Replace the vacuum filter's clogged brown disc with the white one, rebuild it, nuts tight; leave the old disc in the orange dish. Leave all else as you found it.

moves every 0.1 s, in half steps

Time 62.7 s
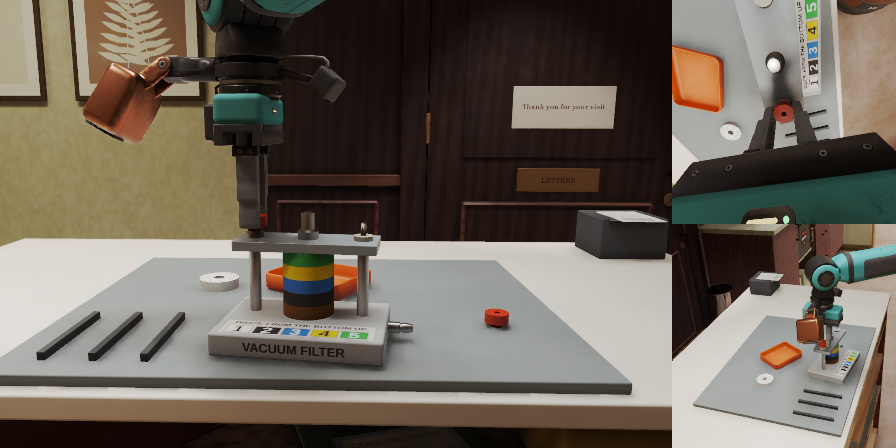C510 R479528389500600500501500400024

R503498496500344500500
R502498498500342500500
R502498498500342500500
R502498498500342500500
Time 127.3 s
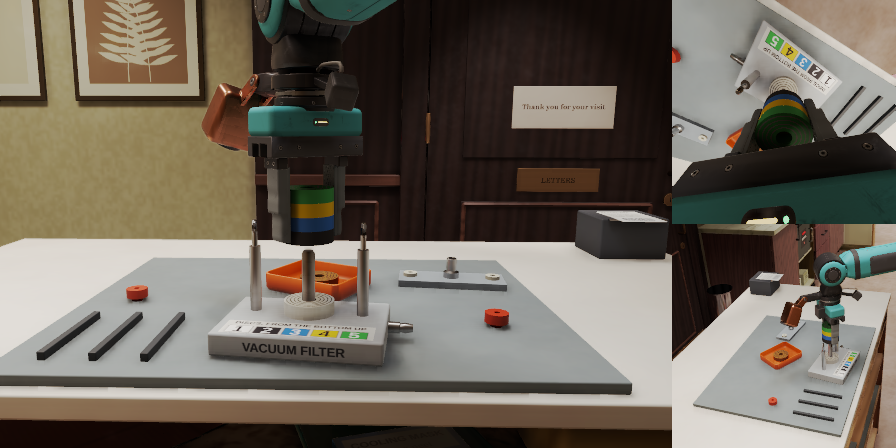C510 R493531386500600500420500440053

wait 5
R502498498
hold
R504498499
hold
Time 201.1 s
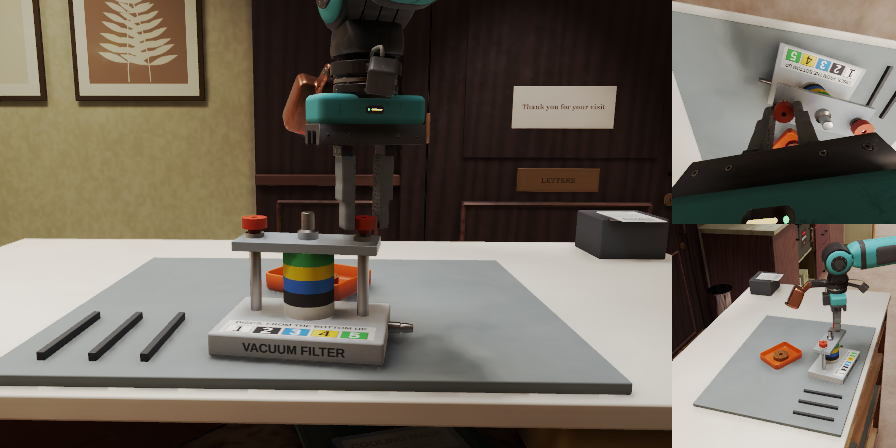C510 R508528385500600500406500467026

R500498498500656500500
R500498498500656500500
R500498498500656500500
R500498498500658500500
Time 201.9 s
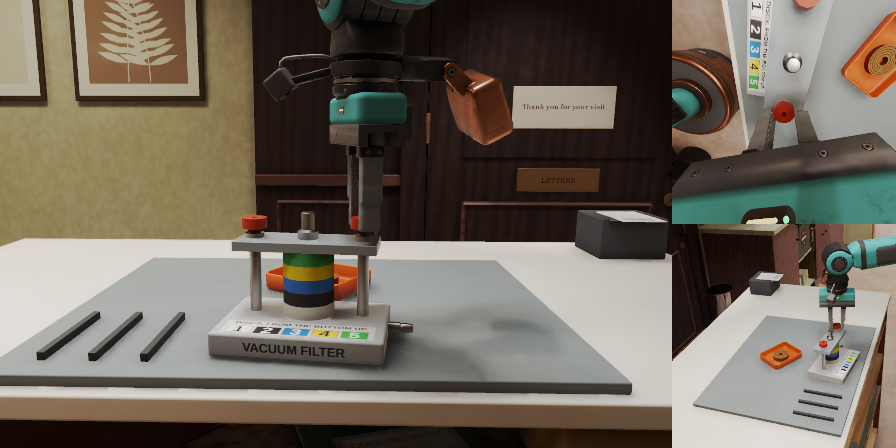C510 R508528384500600500487500599026

R500498498500656500500
R500498498500656500500
R500498498500648500500
R500498498500610500500
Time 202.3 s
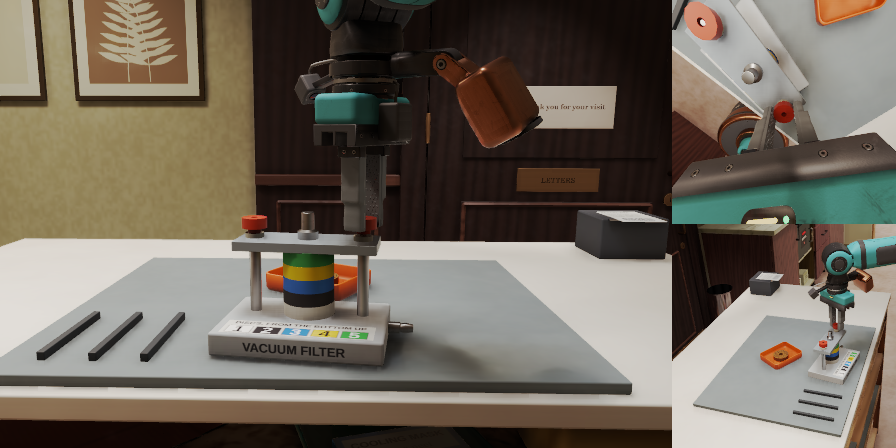C510 R508528384500600500564500577026

R500498498500566500500
hold
hold
hold
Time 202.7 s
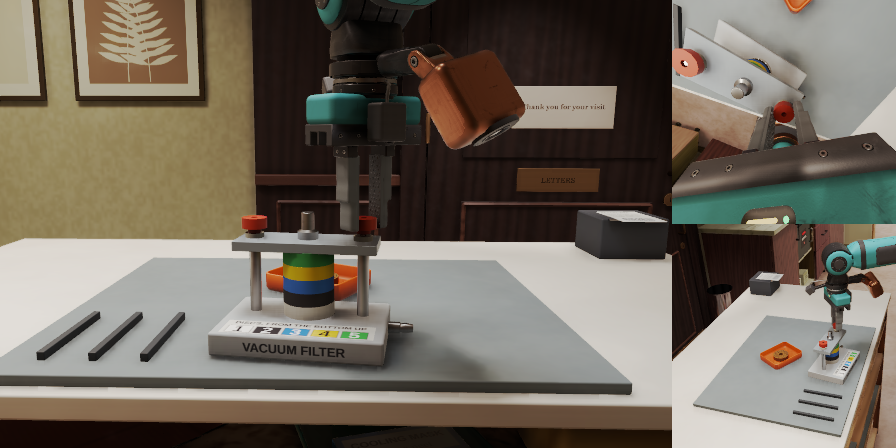C510 R508528384500600500583500556026

hold
R500498498500500500510
R500498498500500500508
hold
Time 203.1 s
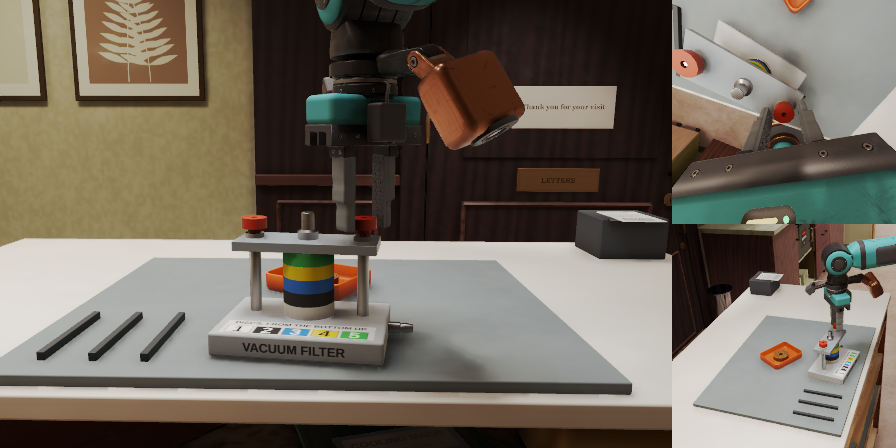C510 R508528384500600500583500556034

hold
R500496498500492500500
R500496498500454500500
R500498498500408500500
R500498498500370500500
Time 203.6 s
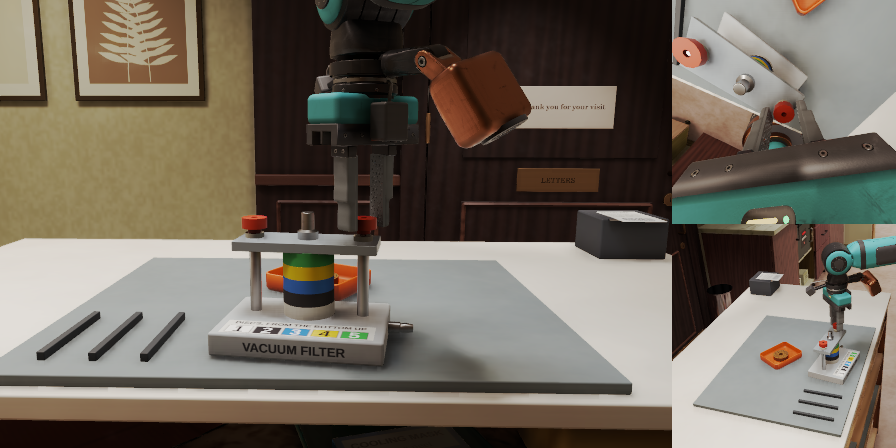C510 R508528384500600500572500569034

R500498498500352500500
R500498498500346500500
R500498498500344500500
R500498498502344500500
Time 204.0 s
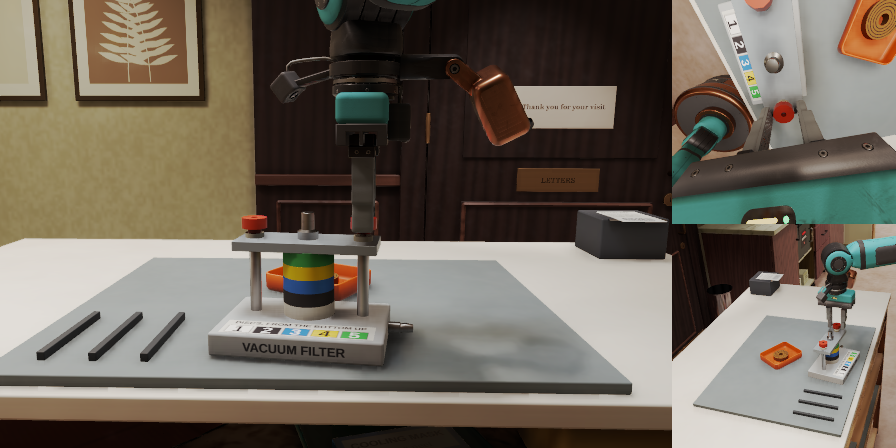C510 R508528385500600499511501599034

R500498498502344500500
R501498496502344500500
R501496496500344500500
R500496498500342500500
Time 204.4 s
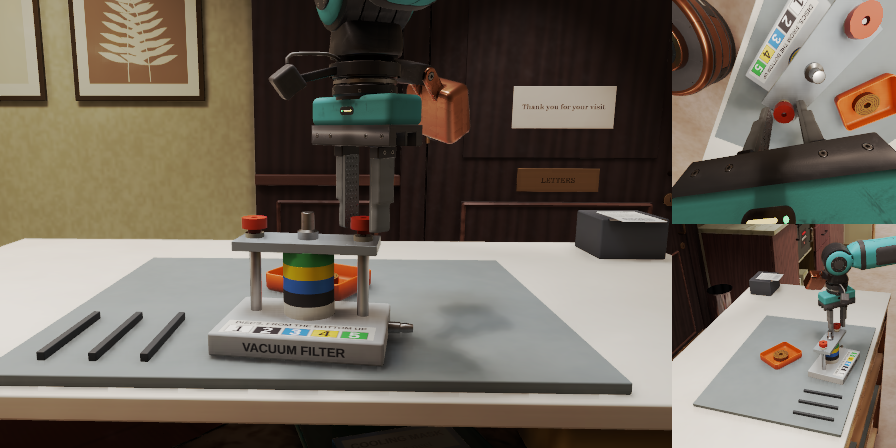C510 R508528384500600500427500568034

R500496498500342500500
R500498498500342500500
R500498498500344502500
R500498498500344502500
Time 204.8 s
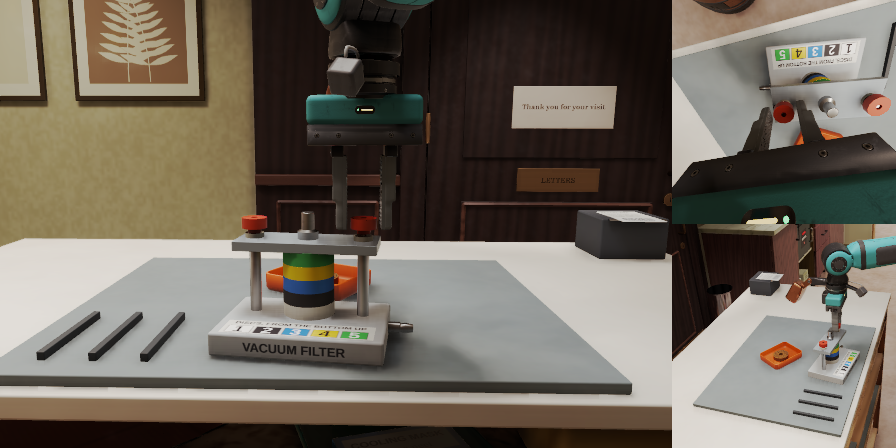C510 R508528384501600500400501501034

R502498498500344502500
R500498498500344502500
R500498498500344500500
R500498498500344500500
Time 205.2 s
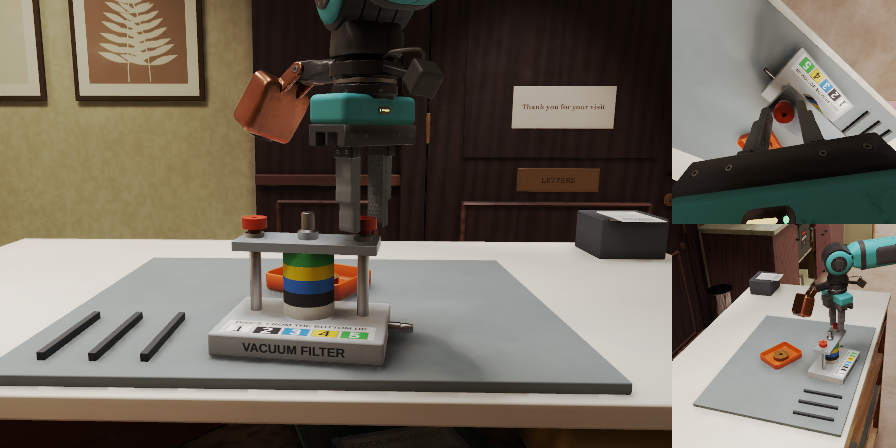C510 R508528384500600500432500427034

R500498498500344500500
R500496498500344502500
R500496498500344502500
R500496498500344500500
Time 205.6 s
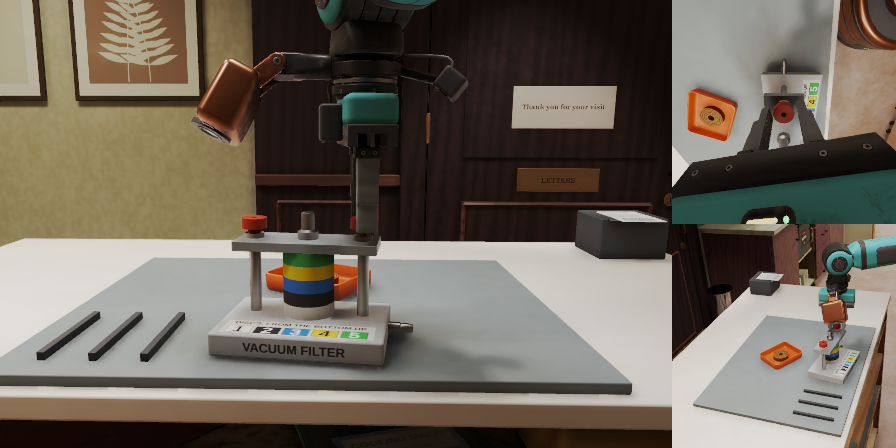C510 R508528384500600500508500400034

R500498498500344500500
R500498498500342500500
R500498498498342500500
R500498498498342500500
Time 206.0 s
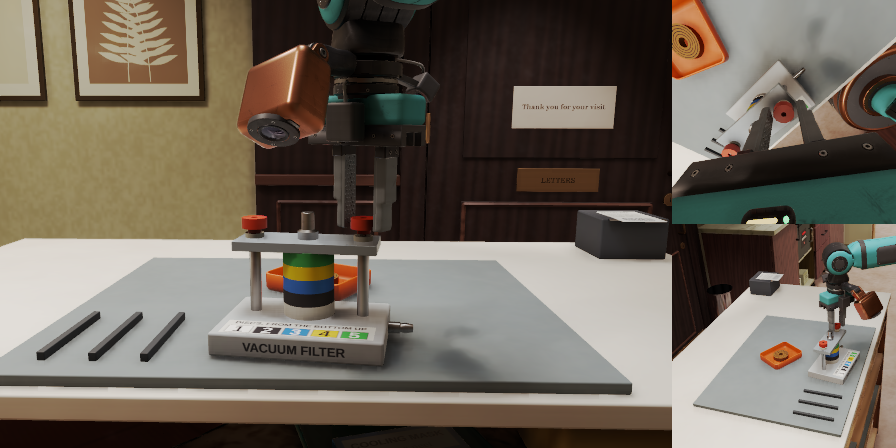C510 R508528384499600500585501447034

R500498498500352498500
R500498498500390498500
hold
hold
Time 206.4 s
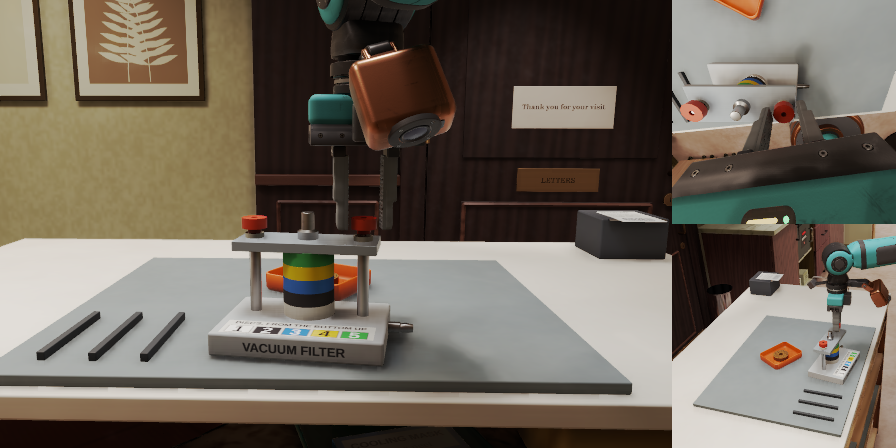C510 R508528384500600500599500511034

R500498498500492500466
hold
hold
hold
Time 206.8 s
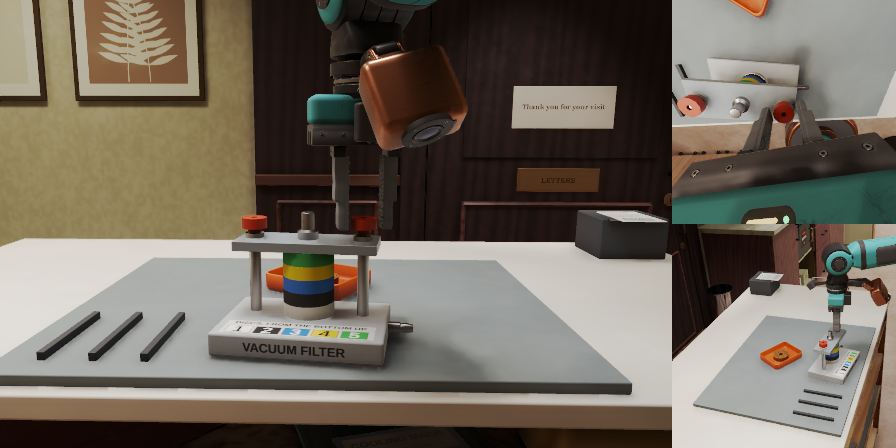C510 R508528384500600500599500514034

hold
hold
R500498498500508500500
R500498498500546500500
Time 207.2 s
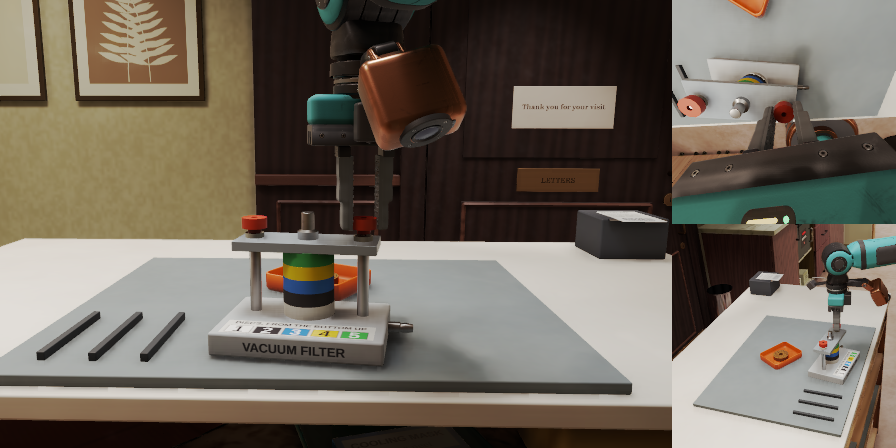C510 R508528384500600500599500514025

R500498498500592500500
R500498498500630500500
R500498498500648500500
R500498498500654500500
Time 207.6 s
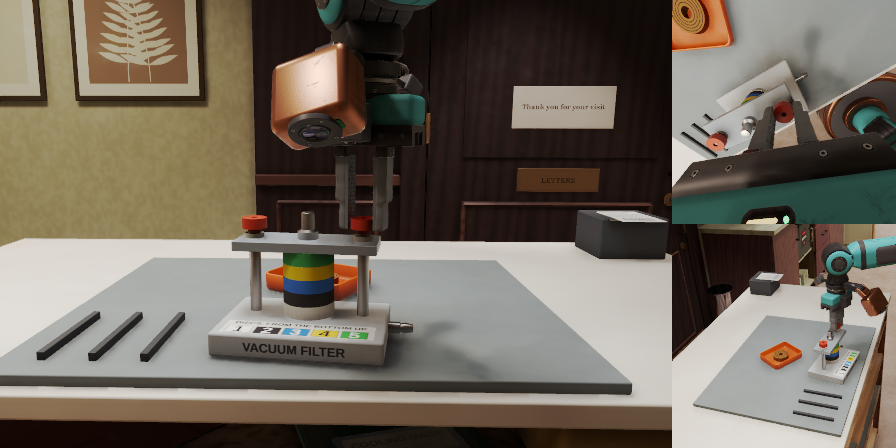C510 R508528384500600500591500460025

R500498498500656500500
R500498498500656500500
R500498498500656500500
R500498498500656500500
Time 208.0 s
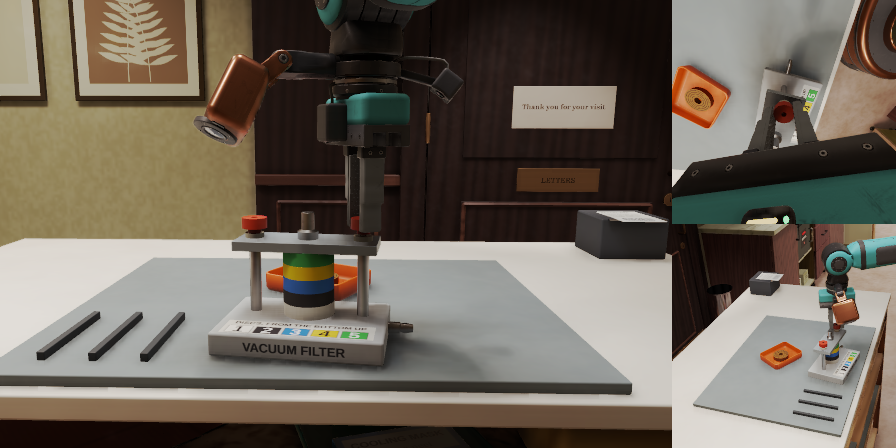C510 R508528384500600500522500402025

R500498498502656500500
R500498498502656500500
R502498498502656500500
R502498498502656500500
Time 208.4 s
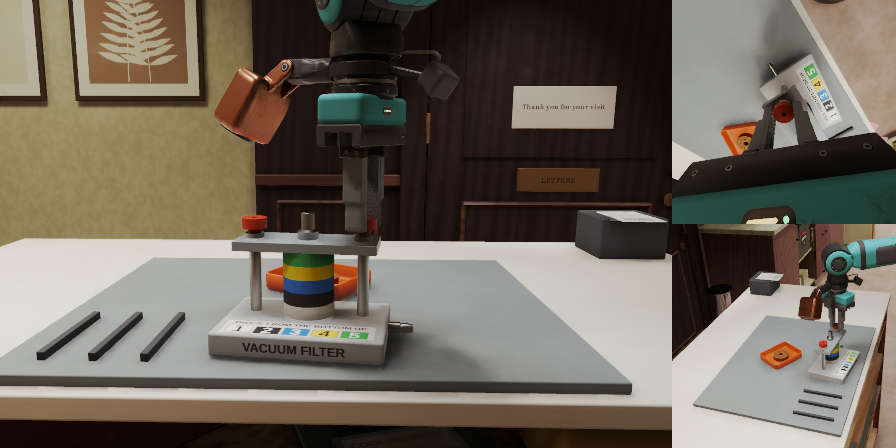C510 R508528385500600500443500418025

R502498498502658500500
R500498498500658500500
R500498498500658500500
R500498498500656500500
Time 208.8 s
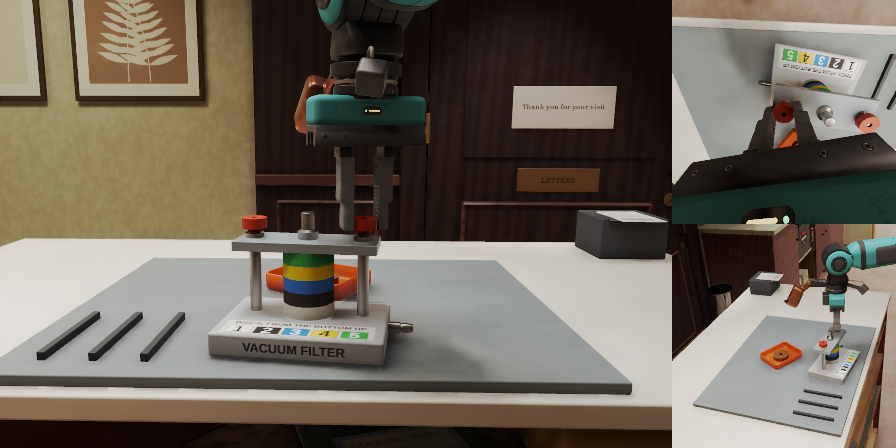C510 R508528385500600500401500487025

R500498498500656498500
R500498498500656498500
R500498498500656498500
R500498498500656500500
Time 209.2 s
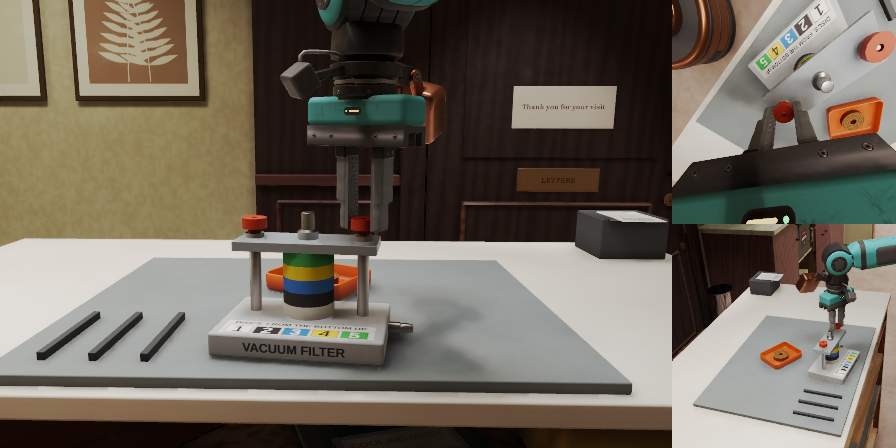C510 R508528385500600500424500565025

R500498498500656500500
R500498498500658500500
R500498498500658500500
R500498498500658500500
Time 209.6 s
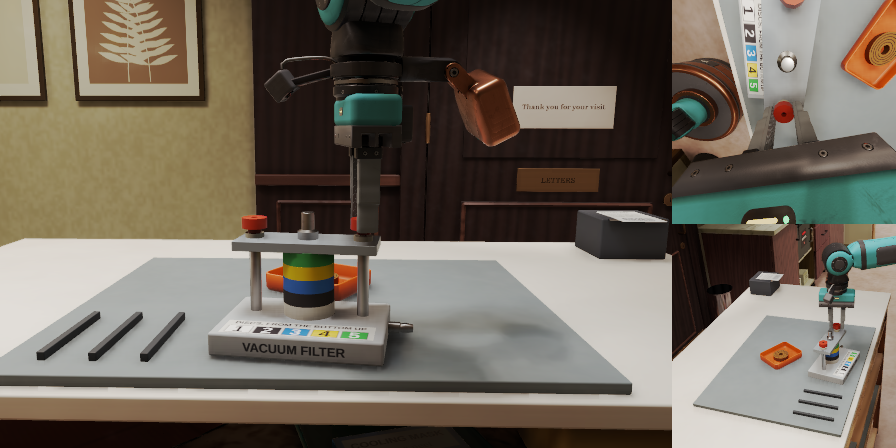C510 R508528384500600500497500600025

R500498498500656500500
R500498498500656500500
R500498498500648500500
R500498498500610500500
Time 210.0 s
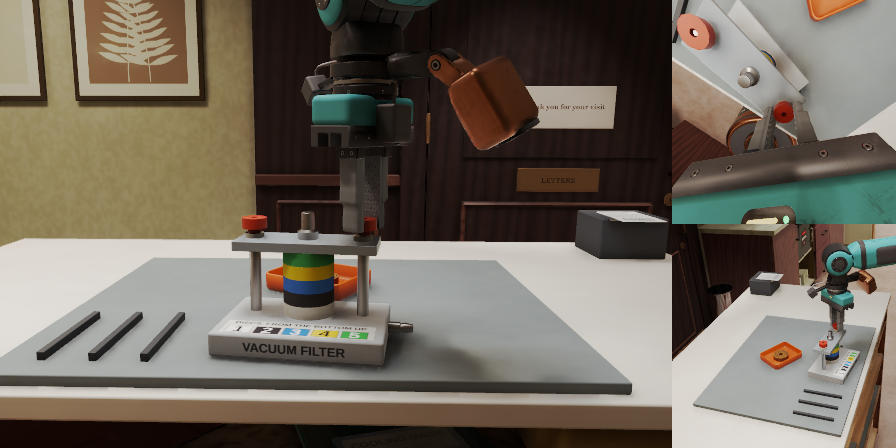C510 R508528384500600500564500577025

R500498498500566500500
hold
hold
hold
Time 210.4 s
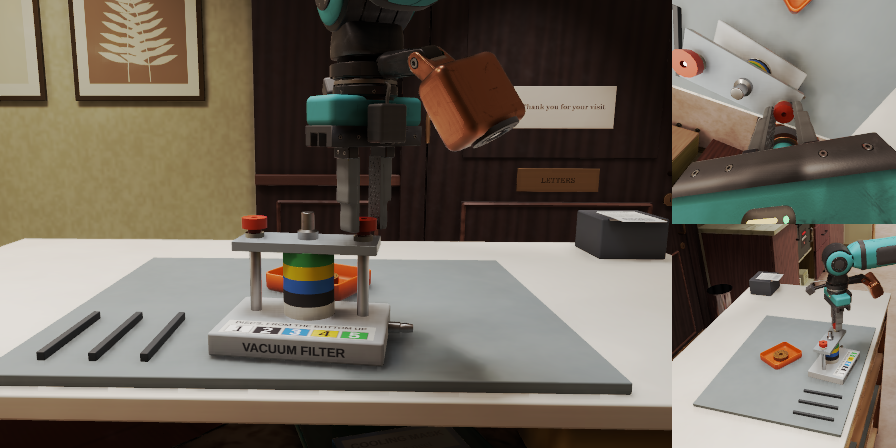C510 R508528384500600500583500556025

hold
R500498498500500500510
R500498498500500500509
hold
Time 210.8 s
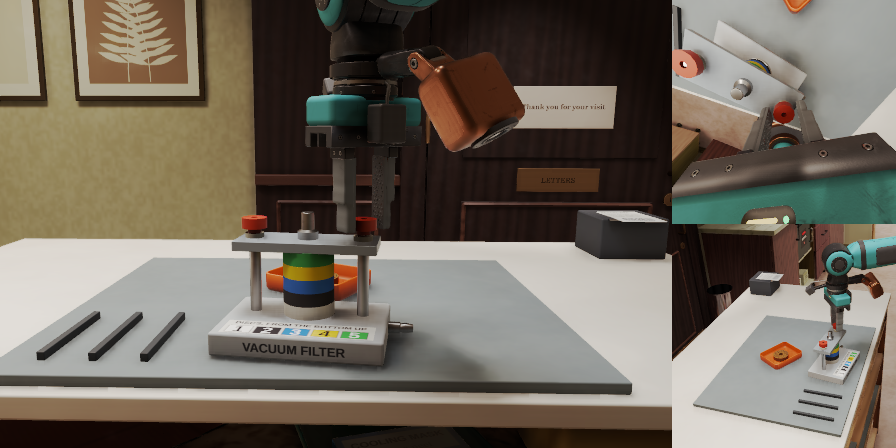C510 R508528384500600500583500556034

hold
R500496498500492500500
R500496498500454500500
R500496498500408500500
R500498498500370500500
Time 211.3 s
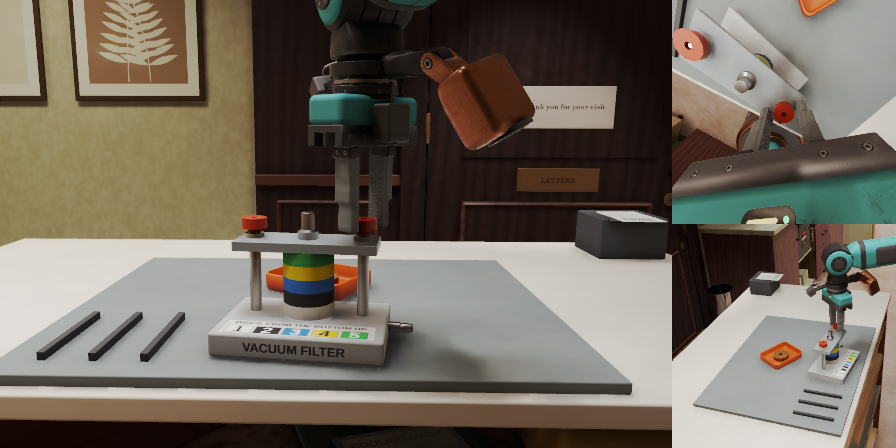C510 R508528384500600500566500575034

R500498498500352500500
R500498498500346500500
R500498498500344500500
R500498498502344500500
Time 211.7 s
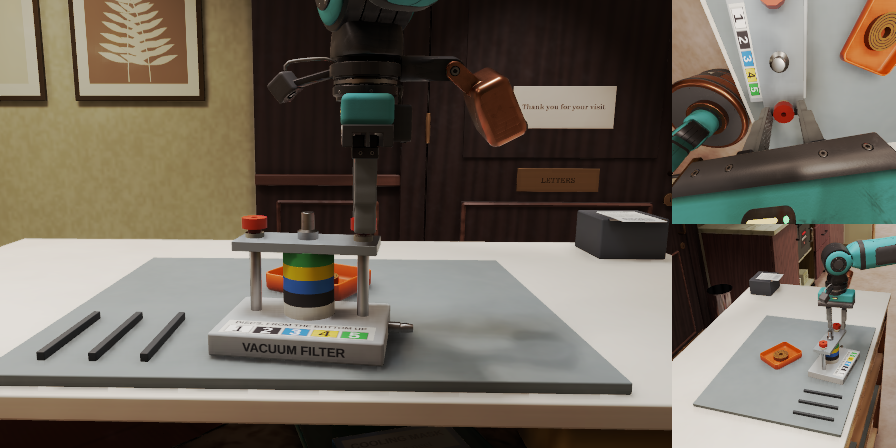C510 R508528385500600499491501600034

R500498498502342500500
R501498496502344500500
R501498496502342500500
R500498498502344500500
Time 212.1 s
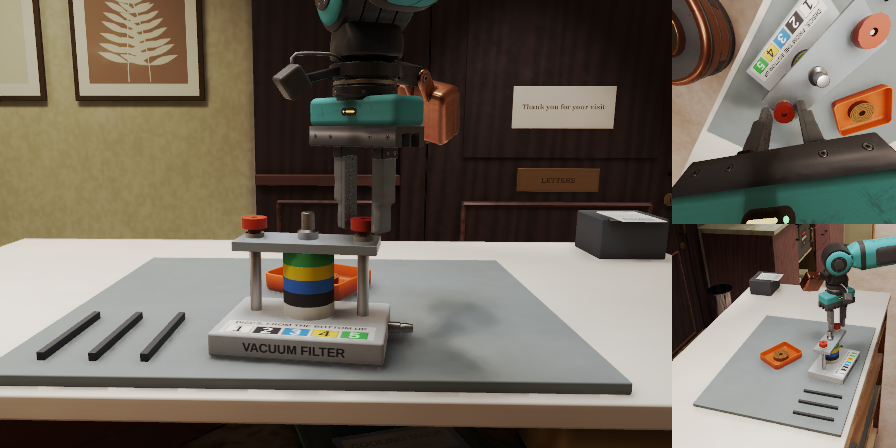C510 R508528384500600500420500560034

R500496498500344500500
R500496498500344500500
R500496498500344500500
R500498498500344500500
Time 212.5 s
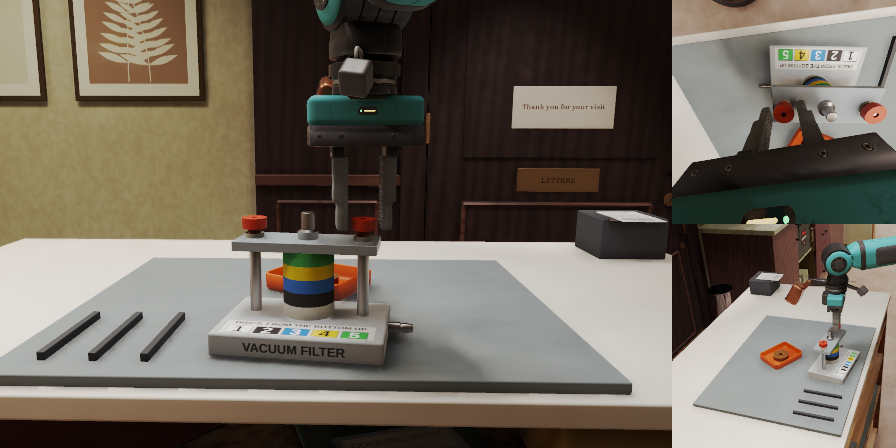C510 R508528384500600500402500481034

R500498498500344500500
R500498498500344502500
R500498498500342502500
R502498498500342502500
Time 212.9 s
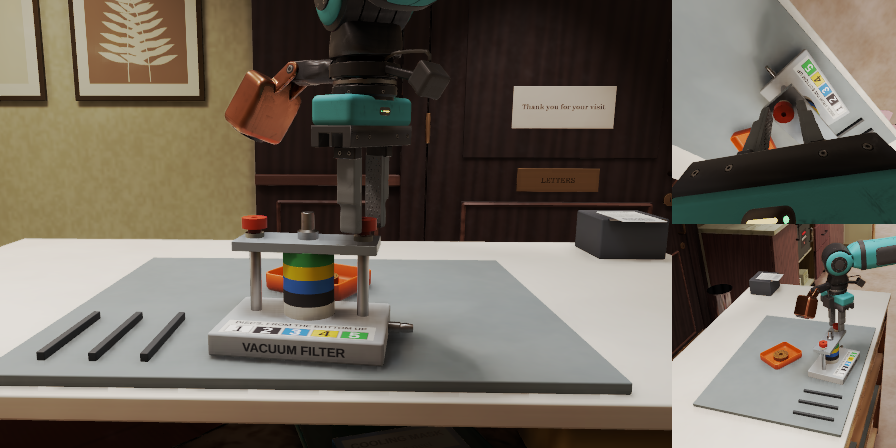C510 R508528384500600500448500415034

R502498498500342500500
R500498498500344500500
R500496498500344500500
R500496498500344500500
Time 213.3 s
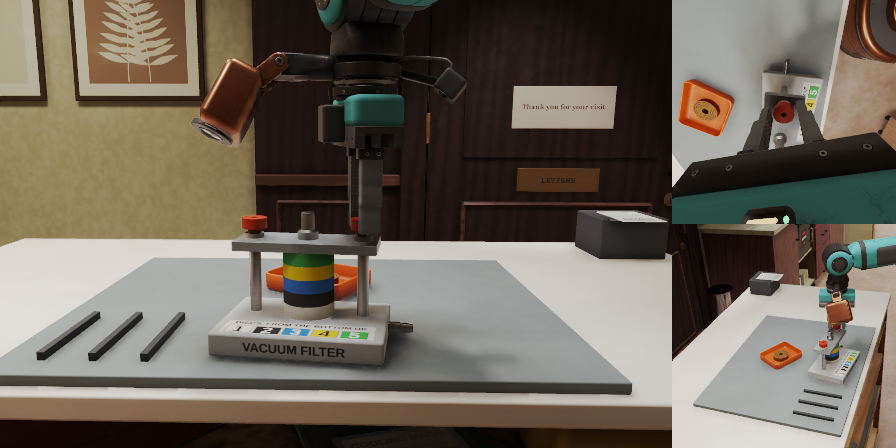C510 R508528384500600500518500402034

R500496498500344500500
R500498498498344500500
R500498498498344500500
R500498498498344500500
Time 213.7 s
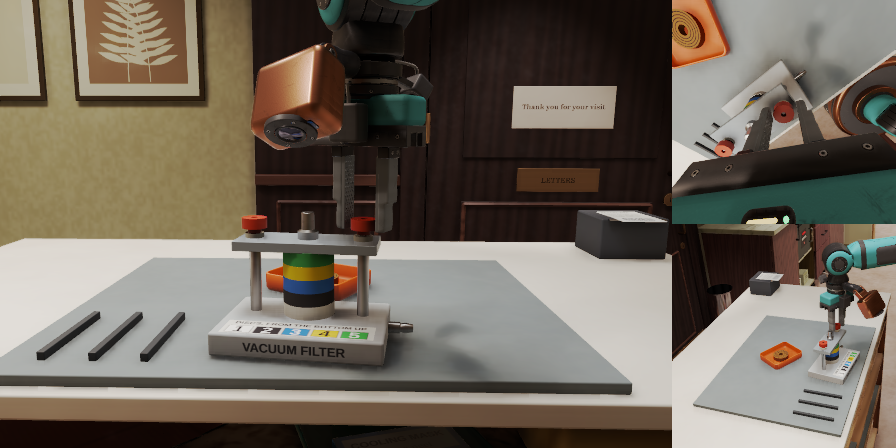C510 R508528384500600500585500447034

R500498498500350500500
R500498498500390500500
R500498498500434498500
hold
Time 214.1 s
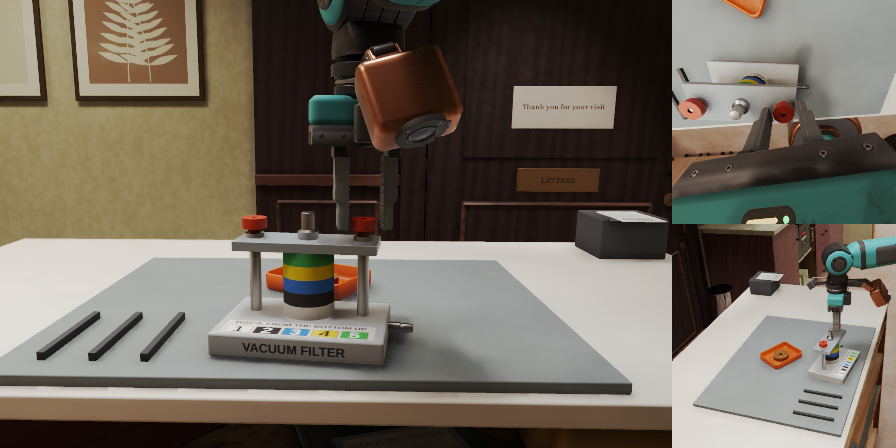C510 R508528384500600500599500513034

R500498498500492498466
hold
hold
hold
R500498498500508500500
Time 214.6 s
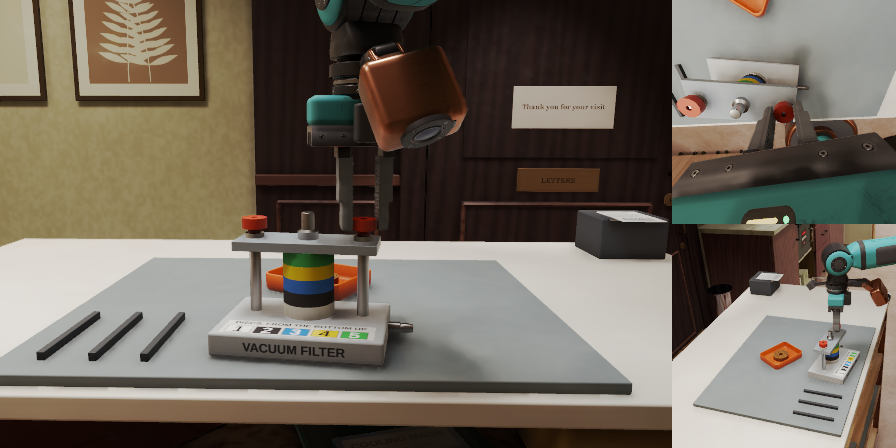C510 R508528384500600500599500514025

R500498498500546500500
R500498498500592500500
R500498498500630500500
R500498498500648500500
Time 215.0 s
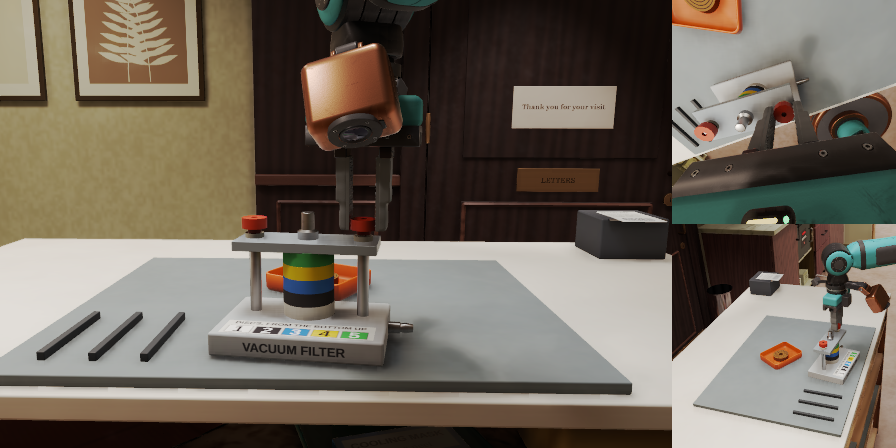C510 R508528384500600500595500469025

R500498498500654500500
R500498498500656500500
R500498498500656500500
R500498498500656500500
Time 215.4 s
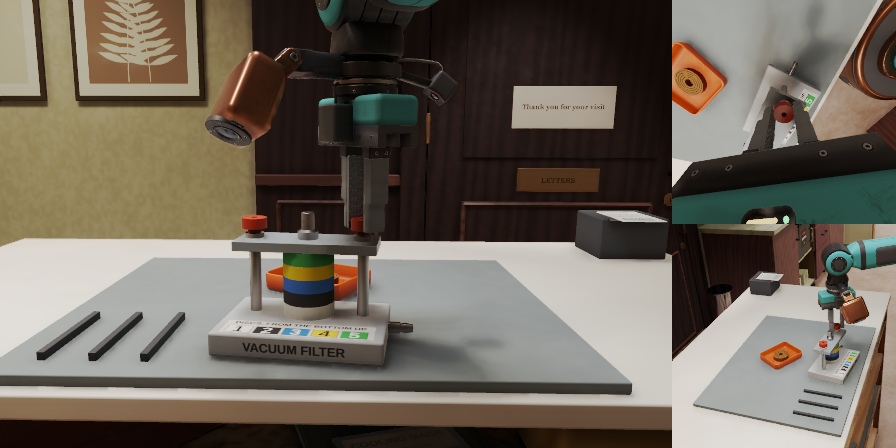C510 R508528384500600500542500409025

R500498498500656500500
R500498498500656500500
R500498498500656500500
R500498498500656500500
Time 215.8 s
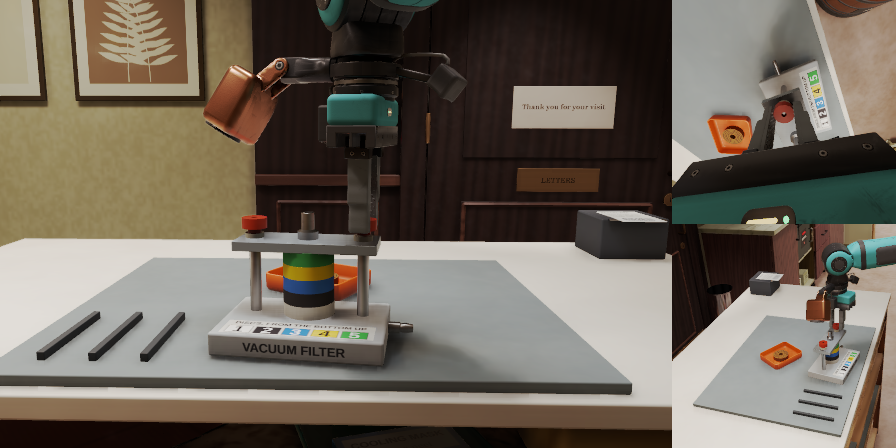C510 R508528384500600500461500408025

R500498498500658500500
R500498498500658500500
R500498498500658500500
R500498498500656500500
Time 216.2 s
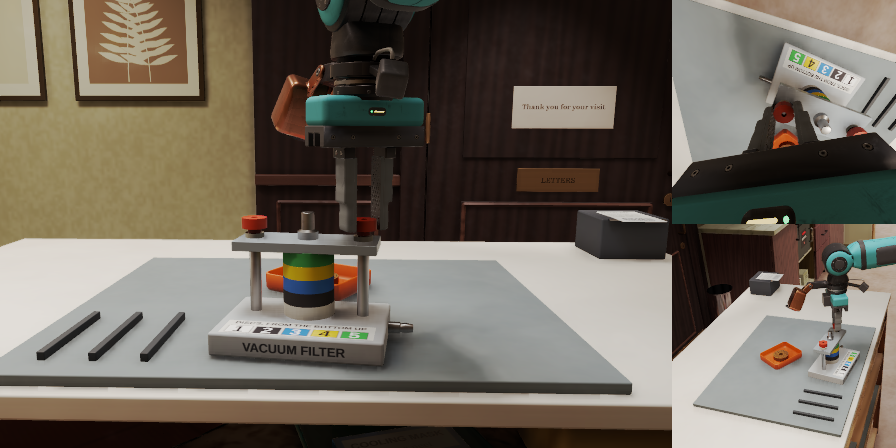C510 R508528384500600500406500467025

R500498498500656500500
R500498498500656500500
R500498498500656500500
R500498498500656500500
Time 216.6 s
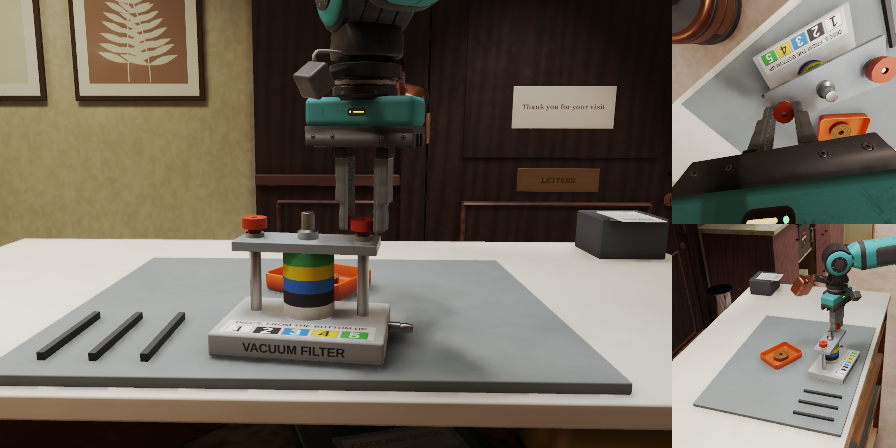C510 R508528384500600500412500547025

R500498498500656500500
R500498498500658500500
R500498498500658500500
R500498498500658500500
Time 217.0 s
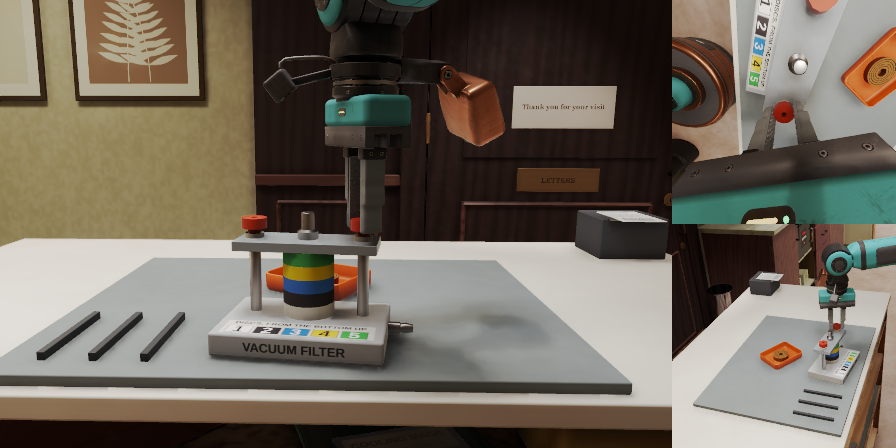C510 R508528384500600500476500597025

R500498498500656500500
R500498498500656500500
R500498498500656500500
R500498498500648500500
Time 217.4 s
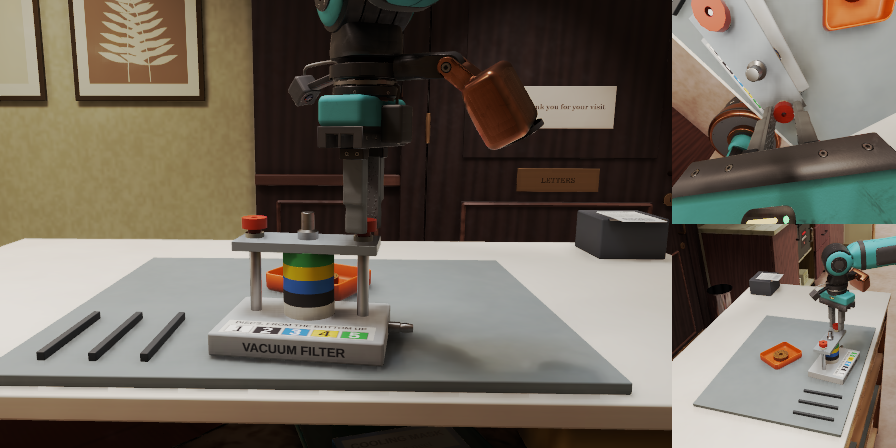C510 R508528384500600500547500588025

R500498498500610500500
R500498498500566500500
hold
hold
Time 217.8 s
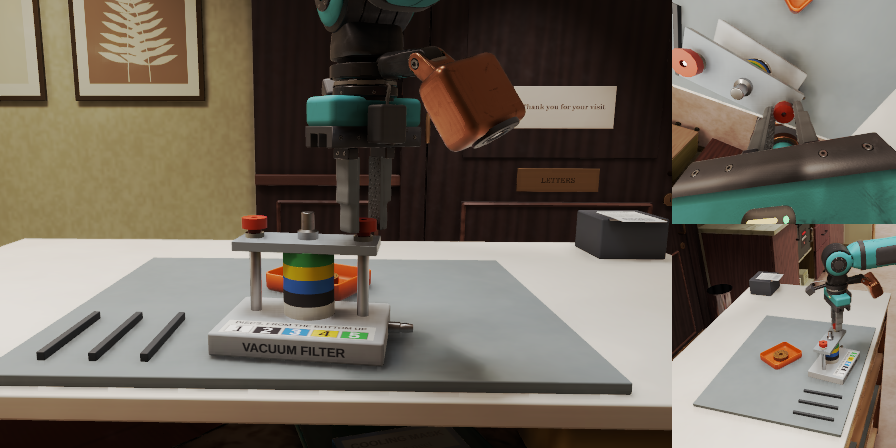C510 R508528384500600500583500556025

hold
hold
R500498498500500500510
R500498498500500500509
hold
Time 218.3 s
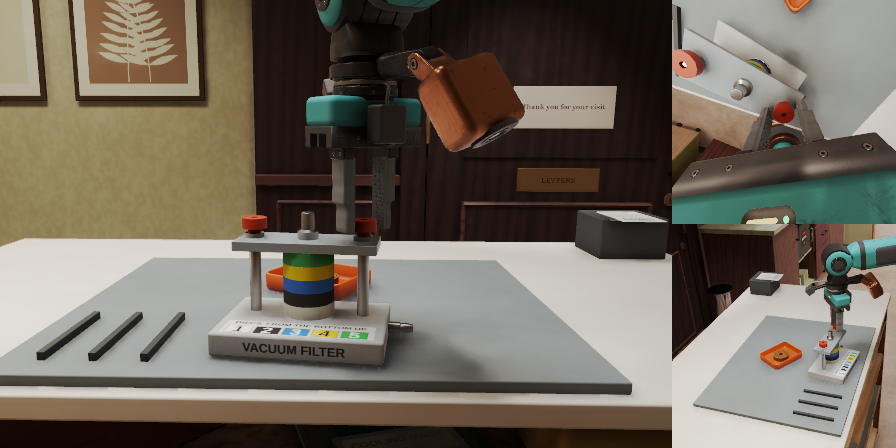C510 R508528384500600499583500556034

hold
R500496498500492500500
R500496498500454500500
R500498498500410500500
R500498498500374500500
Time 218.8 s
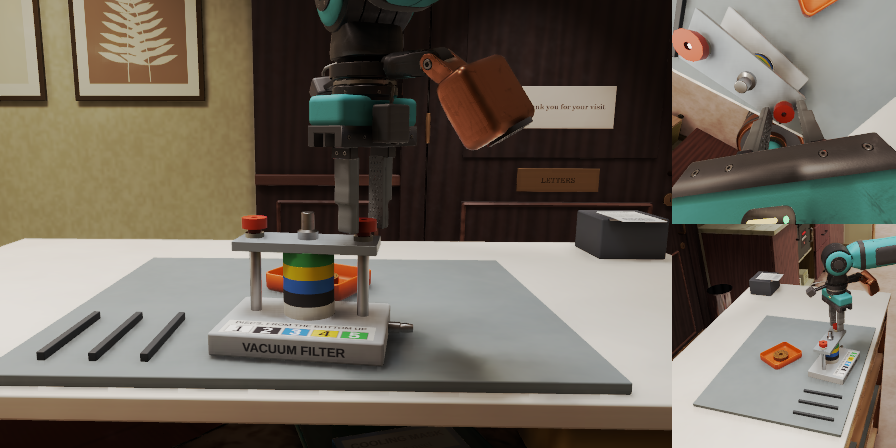C510 R508528385500600499566500575034

R500498498500356500500
R500498498502350500500
R500498498502346500500
R501498496502346500500
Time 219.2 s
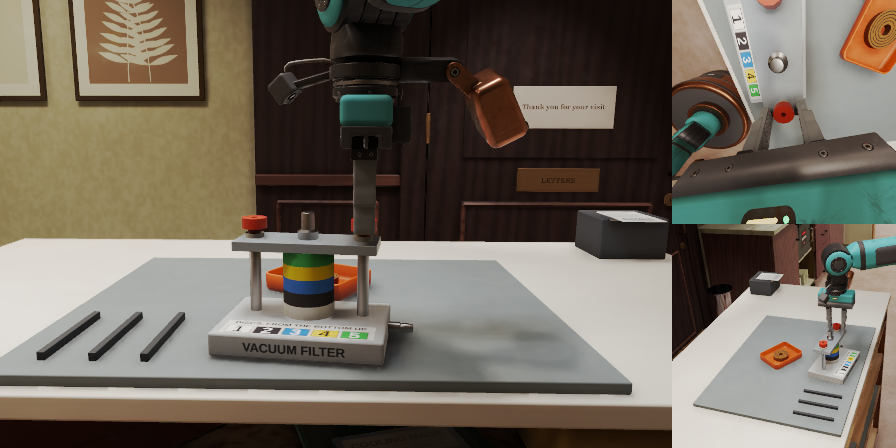C510 R508528385500600500493500600034

R501496496500346500500
R500496498500348500500
R500496498500348500500
R500498498502346500500
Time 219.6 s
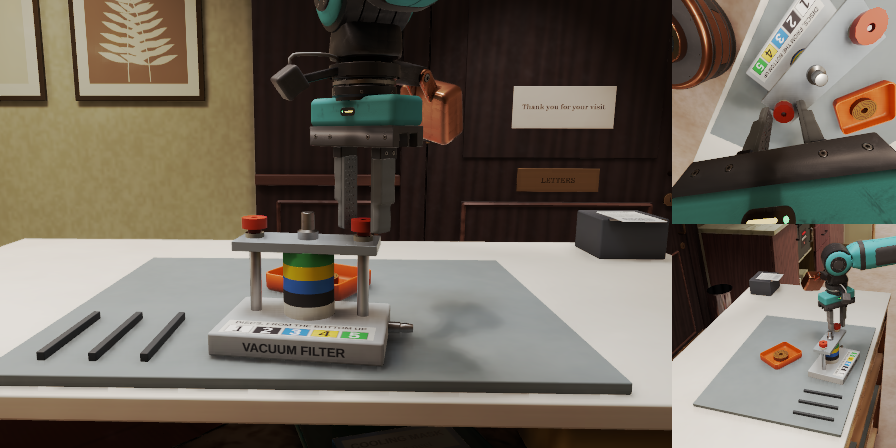C510 R508528385500600499423501563034

R500498498502346500500
R500498498502346500500
R500498498500348500500
R500498498500348500500
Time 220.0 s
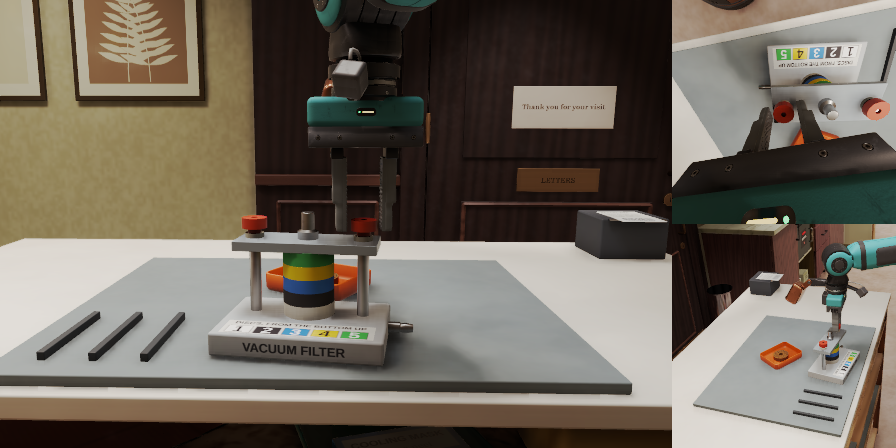C510 R508528384501600500401501487034

R502498498500348502500
R502498498500346502500
R502496498500346502500
R500496498500346500500
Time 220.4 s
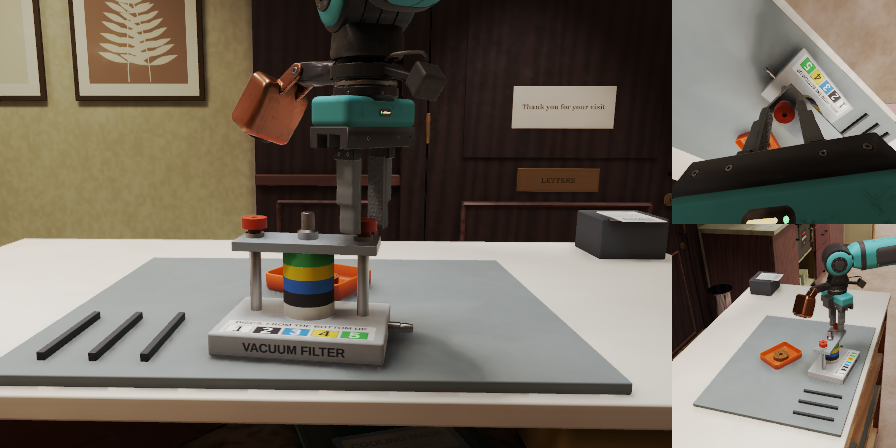C510 R508528384500600500434500425034

R500496498500346500500
R500498498500348500500
R500498498500348500500
R500498498500348500500
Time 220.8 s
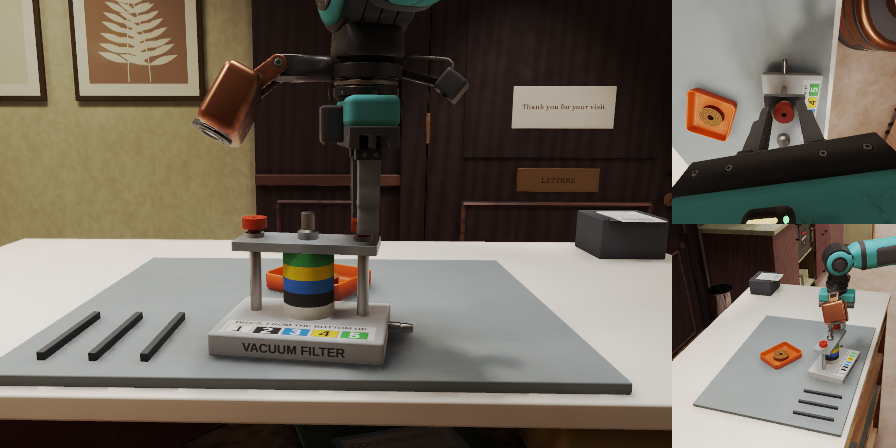C510 R508528384500600501519501402034

R500498498498346500500
R500498498498346500500
R500498498498354500500
R500498498500392500500
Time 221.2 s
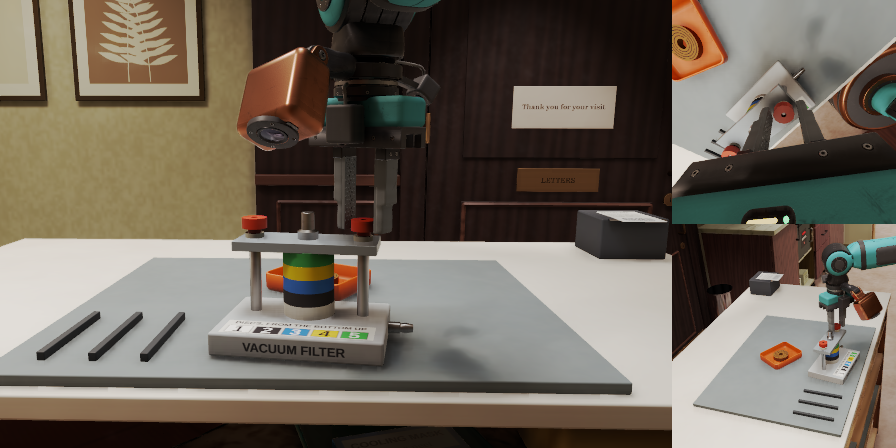C510 R508528384500600500584500445034

hold
R500498498500474500500
R500498498500492500466
hold
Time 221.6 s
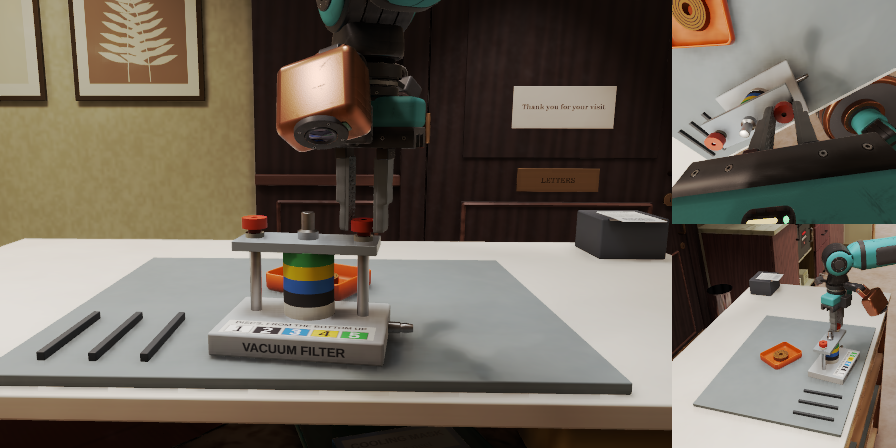C510 R508528385499600500592500462025

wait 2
R500498498500508500500
R500498498500546500500
R500498498500592500500
R500498498500628500500
